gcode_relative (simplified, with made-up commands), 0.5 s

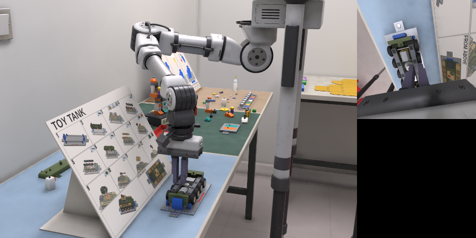R 352 409 50, 0 1 -100, 100 3 1, 10. Base. Camera 5 1373 520, 33 -90 -28, -94 -34 1

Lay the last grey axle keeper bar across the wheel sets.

G91 G1 X0.0 Y0.1 Z3.8 A0.2 B-0.4 C0.0 S25.1
